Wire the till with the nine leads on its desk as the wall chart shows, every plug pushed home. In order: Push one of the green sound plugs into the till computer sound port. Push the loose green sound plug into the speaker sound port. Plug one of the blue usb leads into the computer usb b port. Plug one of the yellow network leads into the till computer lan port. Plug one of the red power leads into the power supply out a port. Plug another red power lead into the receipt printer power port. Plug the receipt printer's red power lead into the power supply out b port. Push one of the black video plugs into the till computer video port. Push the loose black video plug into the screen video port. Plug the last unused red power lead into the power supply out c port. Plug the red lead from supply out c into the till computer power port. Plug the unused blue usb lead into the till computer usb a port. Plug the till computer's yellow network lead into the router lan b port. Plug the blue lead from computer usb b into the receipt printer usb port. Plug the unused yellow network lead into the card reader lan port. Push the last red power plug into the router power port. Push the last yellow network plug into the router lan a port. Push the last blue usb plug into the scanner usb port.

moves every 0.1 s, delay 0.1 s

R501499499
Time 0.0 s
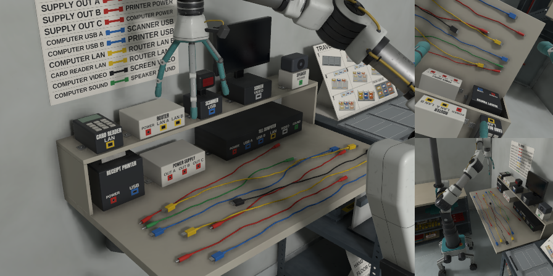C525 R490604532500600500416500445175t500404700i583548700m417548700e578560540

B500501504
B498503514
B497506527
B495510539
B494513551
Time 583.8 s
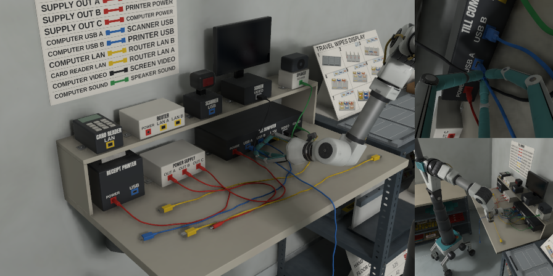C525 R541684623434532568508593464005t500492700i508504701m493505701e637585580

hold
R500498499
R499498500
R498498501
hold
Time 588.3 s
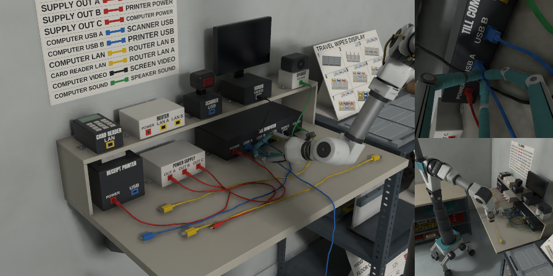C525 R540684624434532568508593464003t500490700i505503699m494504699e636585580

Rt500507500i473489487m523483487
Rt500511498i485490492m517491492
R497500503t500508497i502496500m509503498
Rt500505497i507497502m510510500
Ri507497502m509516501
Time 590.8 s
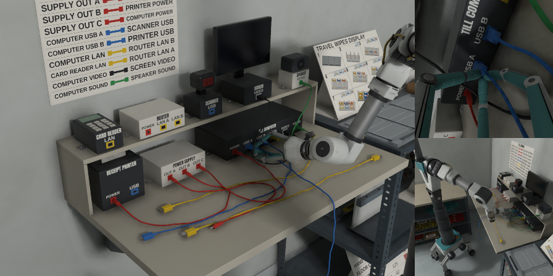C525 R539684625434533568508593464003t500489700i504504700m494502698e636585580

hold
hold
hold
hold
hold
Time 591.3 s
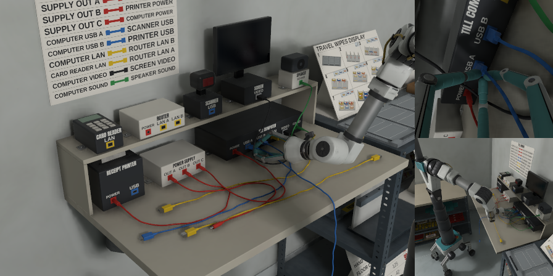C525 R539684625434533568508593464003t500489700i504504700m494502698e636585580

hold
hold
hold
hold
hold
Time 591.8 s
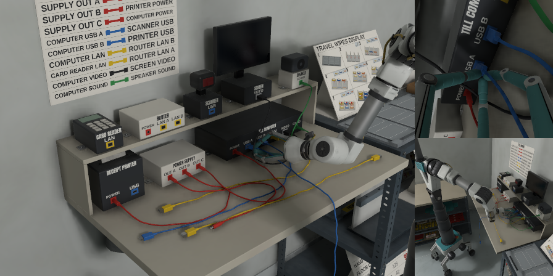C525 R539684625434533568508593464003t500489700i504504700m494502698e636585580

hold
hold
hold
hold
hold
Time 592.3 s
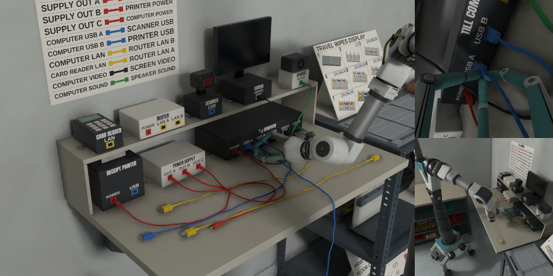C525 R539684625434533568508593464003t500489700i504504700m494502698e636585580

hold
hold
hold
hold
hold
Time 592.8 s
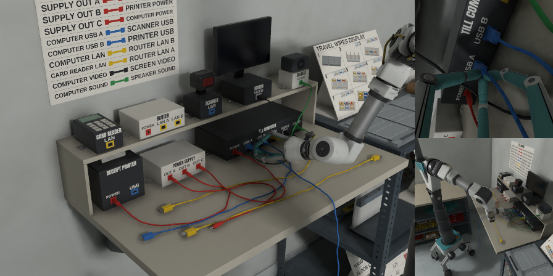C525 R539684625434533568508593464003t500489700i504504700m494502698e636585580

hold
hold
hold
hold
hold
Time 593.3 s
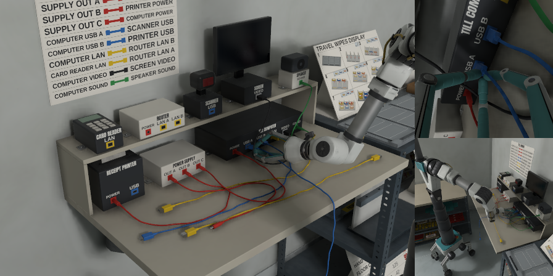C525 R539684625434533568508593464003t500489700i504504700m494502698e636585580

hold
hold
hold
hold
hold
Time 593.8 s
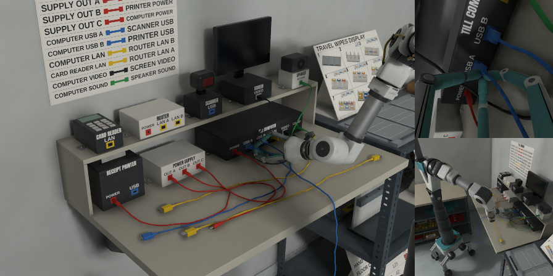C525 R539684625434533568508593464003t500489700i504504700m494502698e636585580

hold
hold
hold
hold
hold
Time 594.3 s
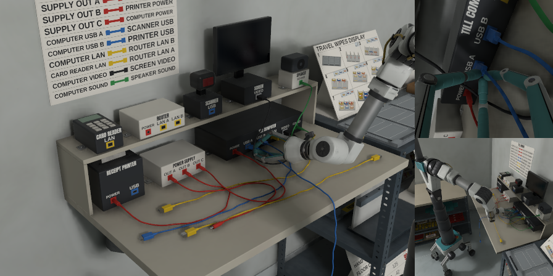C525 R539684625434533568508593464003t500489700i504504700m494502698e636585580

hold
hold
hold
hold
hold
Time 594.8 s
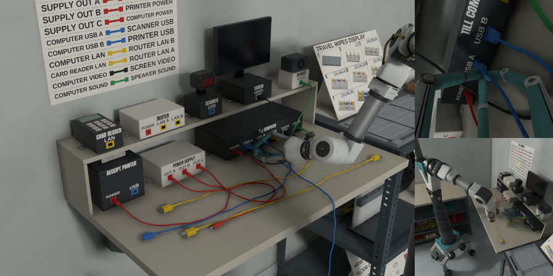C525 R539684625434533568508593464003t500489700i504504700m494502698e636585580

hold
hold
hold
hold
hold
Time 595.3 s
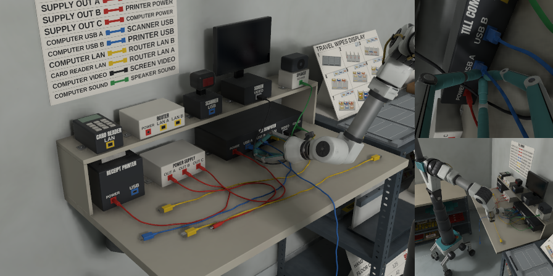C525 R539684625434533568508593464003t500489700i504504700m494502698e636585580

hold
hold
hold
hold
hold
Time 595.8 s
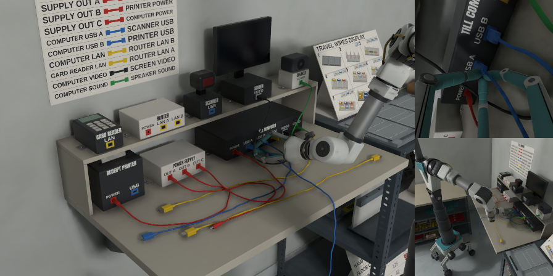C525 R539684625434533568508593464003t500489700i504504700m494502698e636585580

hold
hold
hold
hold
hold
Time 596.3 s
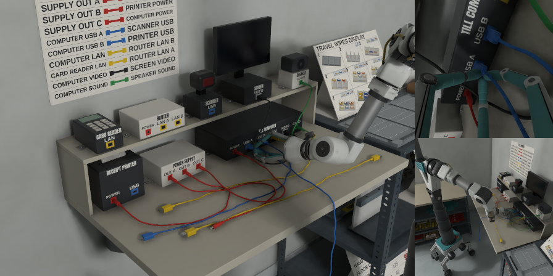C525 R539684625434533568508593464003t500489700i504504700m494502698e636585580

hold
hold
hold
hold
hold
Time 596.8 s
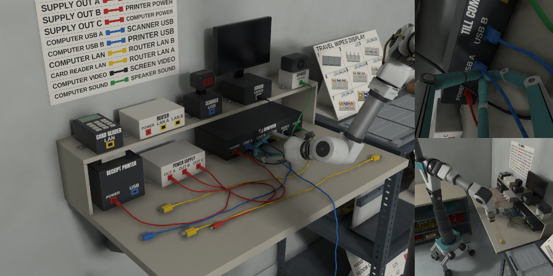C525 R539684625434533568508593464003t500489700i504504700m494502698e636585580

hold
hold
hold
hold
hold
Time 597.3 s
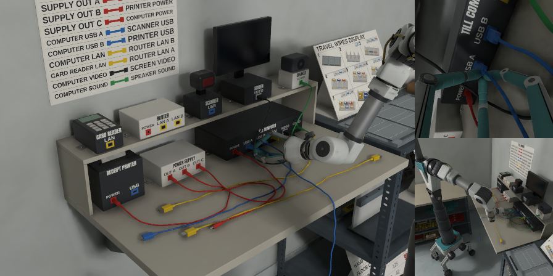C525 R539684625434533568508593464003t500489700i504504700m494502698e636585580

hold
hold
hold
hold
hold
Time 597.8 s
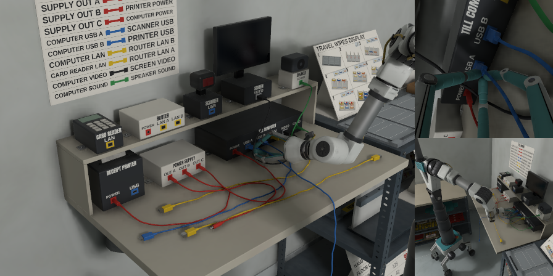C525 R539684625434533568508593464003t500489700i504504700m494502698e636585580

hold
hold
hold
hold
hold
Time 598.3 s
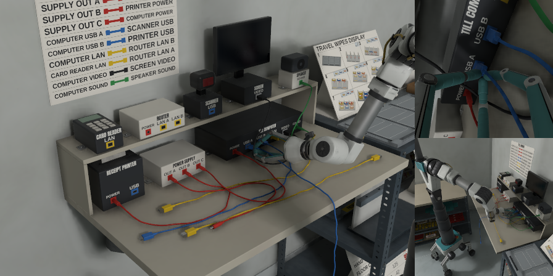C525 R539684625434533568508593464003t500489700i504504700m494502698e636585580

hold
hold
hold
hold
hold
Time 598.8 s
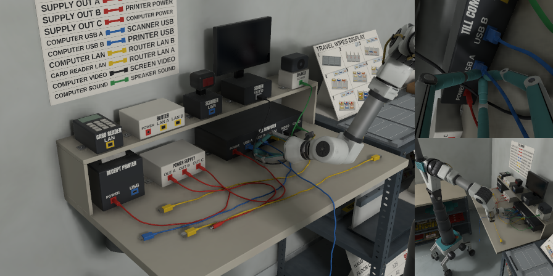C525 R539684625434533568508593464003t500489700i504504700m494502698e636585580

hold
hold
hold
hold
hold
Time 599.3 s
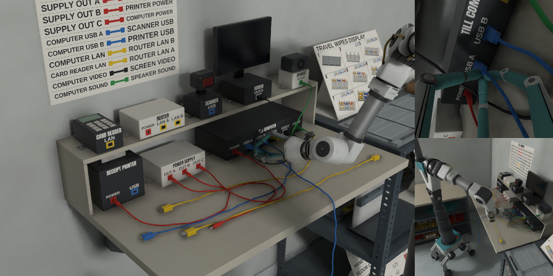C525 R539684625434533568508593464003t500489700i504504700m494502698e636585580

hold
hold
hold
hold
hold
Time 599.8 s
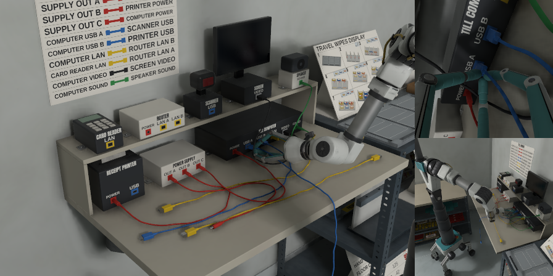C525 R539684625434533568508593464003t500489700i504504700m494502698e636585580

hold
hold
hold
hold
R497496501
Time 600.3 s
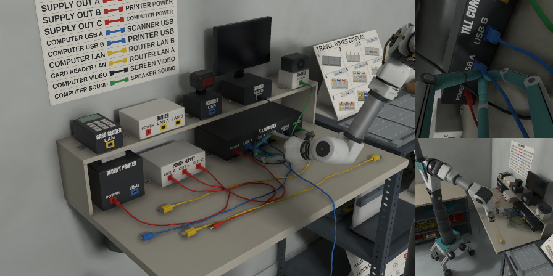C525 R539684625434533568508593464003t500489700i505504700m494502698e636585580

R496497500
R494497499
R494497499
R493497499
R493496499
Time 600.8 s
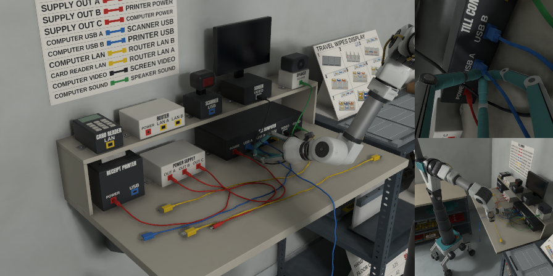C525 R539684624434533568508593464002t500490700i505504700m495502698e636586580

R494496499
R495496500
hold
hold
hold
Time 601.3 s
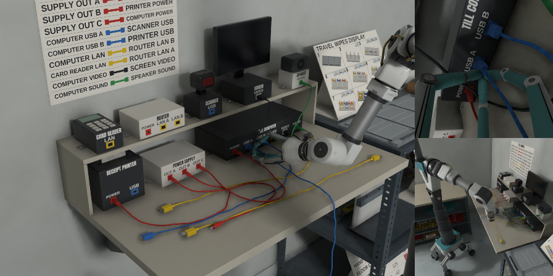C525 R538684623434533568508593464002t500490700i505504700m495502698e635586580

Rt500502499i497497496m502500500
Rt500504499i495495494
Rt500505498i494494494
Rt500506498i492488493
Rt500507497i490484493
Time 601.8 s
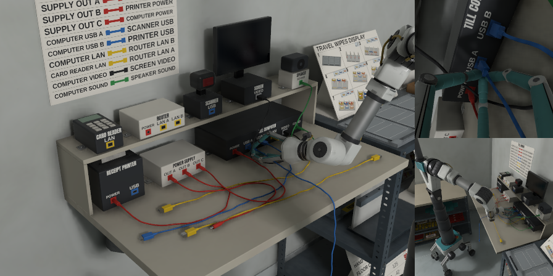C525 R537684624434532568508593464002t500490700i505506697m495501698e635586580

Rt500508497i488480493
hold
hold
hold
hold
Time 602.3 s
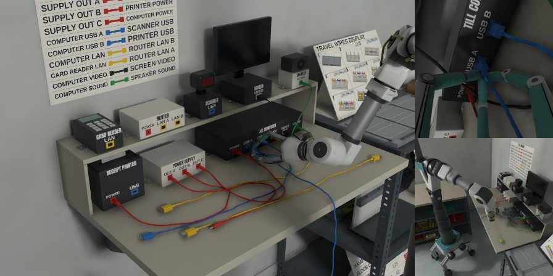C525 R537684624434532568508593464002t500490699i504506698m495501698e635586580

hold
hold
hold
hold
hold
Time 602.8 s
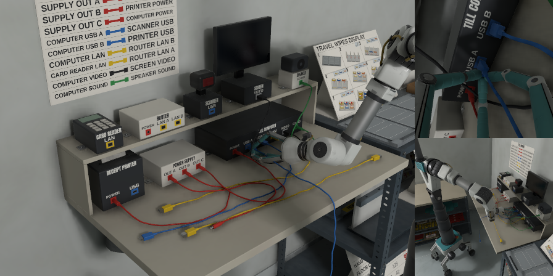C525 R537684624434532568508593464002t500490699i504505698m495501698e635586580

hold
hold
hold
hold
hold
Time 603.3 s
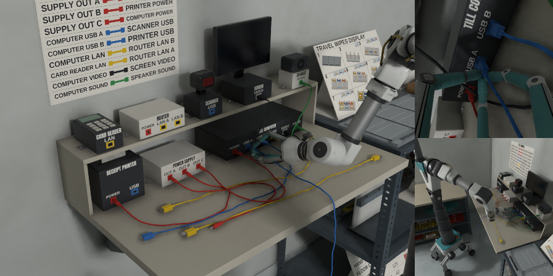C525 R537684624434532568508593464002t500490699i504506698m495501698e635586580

hold
hold
hold
hold
hold
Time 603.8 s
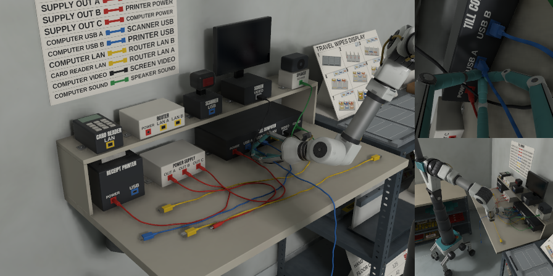C525 R537684624434532568508593464002t500490699i504506698m495501698e635586580

hold
hold
hold
hold
hold
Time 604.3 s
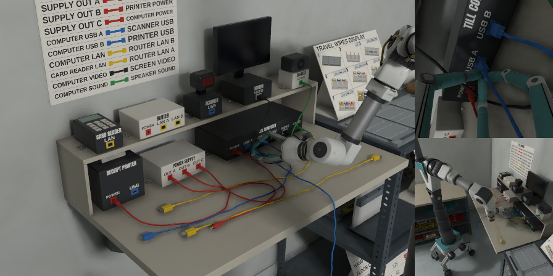C525 R537684624434532568508593464002t500490699i504506698m495501698e635586580

hold
hold
hold
hold
hold
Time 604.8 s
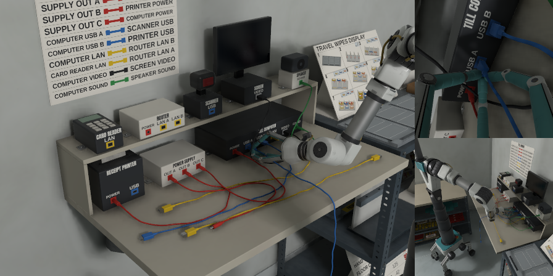C525 R537684624434532568508593464002t500490699i504506698m495501698e635586580

hold
hold
hold
hold
hold
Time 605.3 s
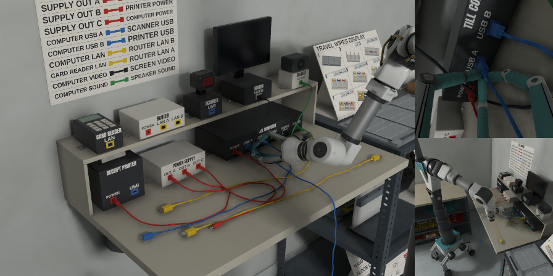C525 R537684624434532568508593464002t500490699i504506698m495501698e635586580

hold
hold
hold
hold
hold
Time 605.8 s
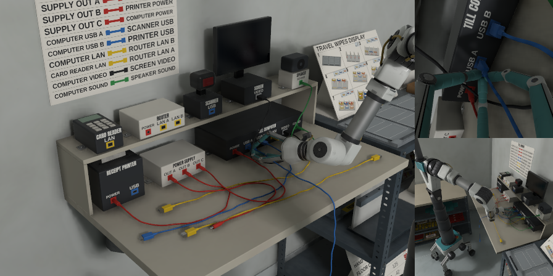C525 R537684624434532568508593464002t500490699i504506698m495501698e635586580

hold
hold
hold
hold
hold
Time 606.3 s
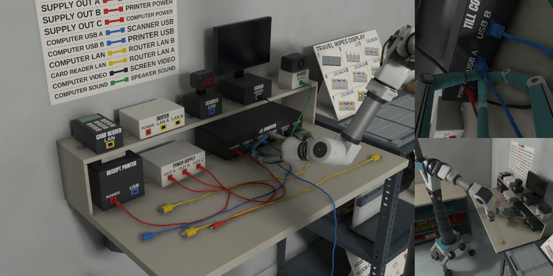C525 R537684624434532568508593464002t500490699i504506698m495501698e635586580

hold
hold
hold
hold
hold
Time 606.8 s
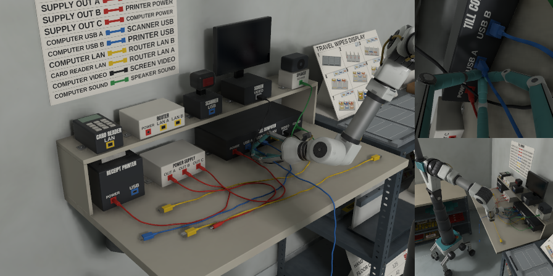C525 R537684623434532568508593464002t500490699i504506698m495501698e635586580

hold
hold
hold
hold
R499498502
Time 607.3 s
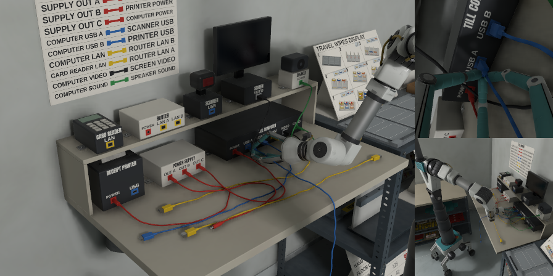C525 R537684623434532568508593464002t500490699i504506698m495501698e635586580

R498498504
R497498505
R496497506t500502500i499494500
Rt500503501i498491500
Rt500504501i498486500
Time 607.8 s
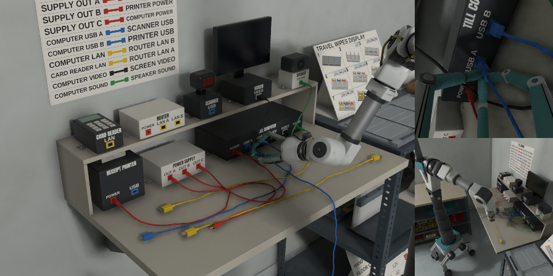C525 R537684624434532568508593464003t500490699i503507698m494501699e635586580

Ri498481499m506500498
Rt500505499i498476497
R498497506t500506497i498474495m504500499
hold
hold
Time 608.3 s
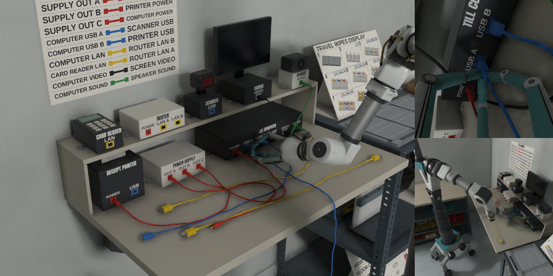C525 R537685623434533567509593464002t500489701i502505699m495500698e635586580

hold
hold
hold
hold
hold
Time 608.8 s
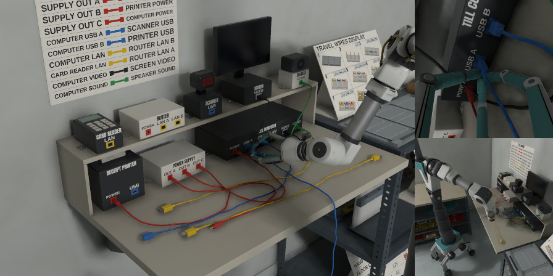C525 R537685623434533567509593463002t500489701i502505699m495500698e635586580

hold
hold
hold
hold
hold
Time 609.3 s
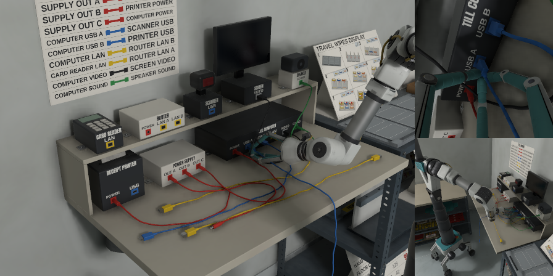C525 R537685623434533567509593463002t500489701i502505699m495500698e635586580

hold
hold
hold
hold
hold
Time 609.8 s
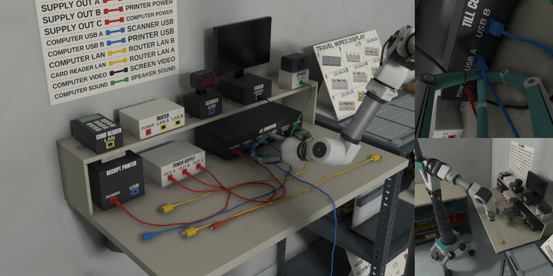C525 R537685623434533567509593463002t500489701i502505699m495500698e635586580

hold
hold
hold
hold
hold
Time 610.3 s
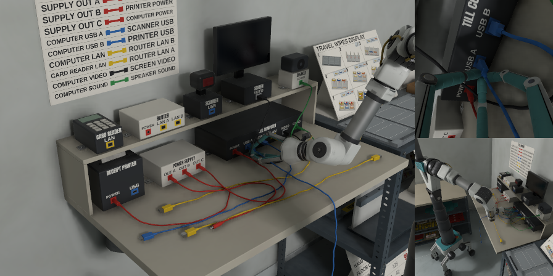C525 R537685623434533567509593463002t500489701i502505699m495500698e635586580

hold
hold
hold
hold
hold
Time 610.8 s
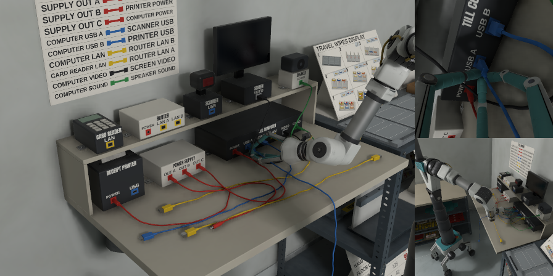C525 R537685623434533567509593463002t500489701i502505699m495500698e635586580

hold
hold
hold
hold
hold
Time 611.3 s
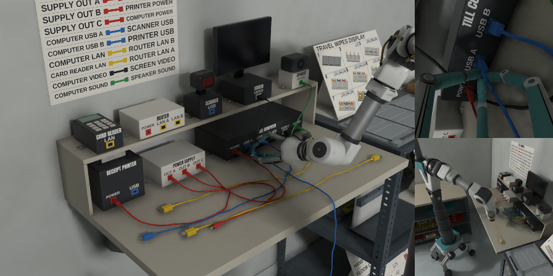C525 R537685623434533567509593463002t500489701i502505699m495500698e635586580

hold
hold
hold
hold
hold
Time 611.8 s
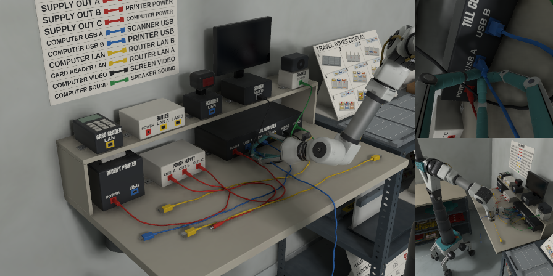C525 R537685623434533567509593463002t500489701i502505699m495500698e635586580

hold
hold
hold
hold
hold
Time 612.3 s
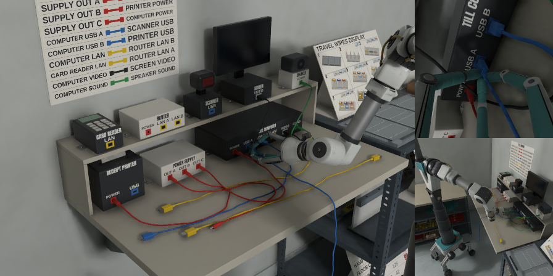C525 R537685623434533567509593463002t500489701i502505699m495500698e635586580

hold
hold
hold
hold
hold
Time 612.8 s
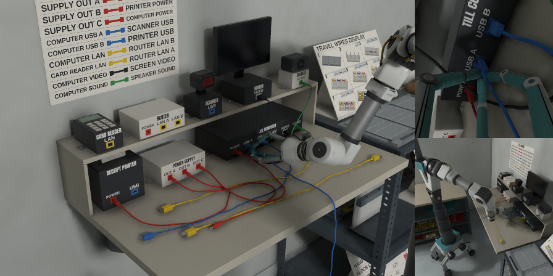C525 R537685623434533567509593463002t500489701i502505699m495500698e635586580

hold
hold
hold
hold
hold
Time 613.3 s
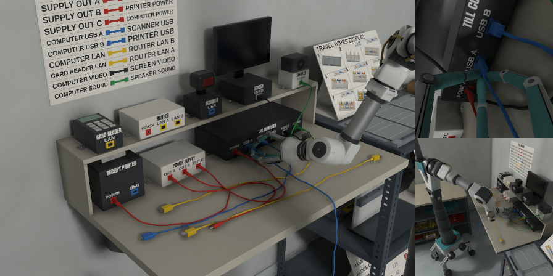C525 R536685624434533567509593464002t500488701i503504699m495499698e635586580

hold
R499496505
R500496506
R501496506
R501496506
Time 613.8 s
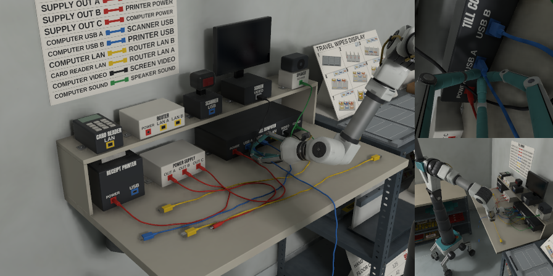C525 R537685624434533567509593464002t500488701i503504699m495499698e635586580

R500496506
hold
hold
Rt500505499i500497498m502502500
Rt500508497i500495496
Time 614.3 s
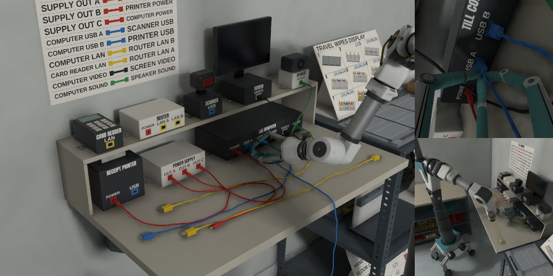C525 R537685624434533567509593464002t500488701i503504699m495499698e635586580

Rt500510496i500493495
Rt500511495i500488495m503502499
Rt500511496i499483496m506502499
Ri497477497m508501498
hold
